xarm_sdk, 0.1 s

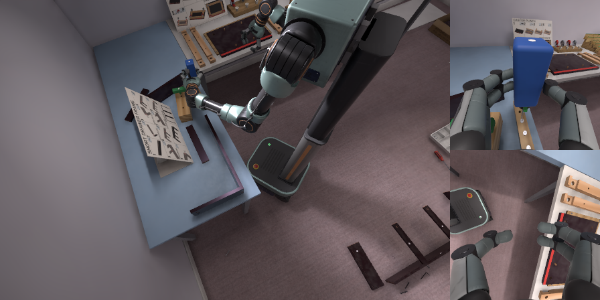R 434 -197 220, 32 18 -93, 92 -28 26, 36, tips 0 -27 130, 12 26 130, -12 26 130. L 617 98 211, 65 -73 -22, -74 -67 1, 35, tips 0 29 146, 12 -23 144, -12 -23 144. Base. Camera -49 680 1043, 28 -31 -91, -84 -54 -7
right.set_servo_cartesian([433.5, -197.4, 219.9, 164.1, -14.7, 77.4])
right.set_gripper_position(243)
right.move_thumb(0.0, -27.1, 129.7)
right.move_index(11.5, 26.1, 130.4)
right.move_middle(-11.5, 25.9, 130.4)
left.set_servo_cartesian([617.4, 98.1, 210.8, 176.5, -77.0, -44.7])
left.set_gripper_position(236)
left.move_thumb(0.0, 29.1, 146.1)
left.move_index(11.5, -23.1, 144.2)
left.move_middle(-11.5, -23.1, 144.3)
base.move(0.0, 0.0, 0.0)

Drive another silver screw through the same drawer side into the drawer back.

right.set_servo_cartesian([433.9, -197.2, 220.0, 164.2, -14.7, 77.4])
right.move_thumb(0.0, -27.4, 129.7)
right.move_index(11.5, 26.9, 130.2)
right.move_middle(-11.5, 25.7, 130.4)
left.set_servo_cartesian([616.4, 98.5, 206.1, 175.9, -76.6, -44.1])
left.set_gripper_position(135)
left.move_thumb(0.0, -12.0, 127.1)
left.move_index(11.5, 9.8, 128.0)
left.move_middle(-11.5, 9.9, 127.3)
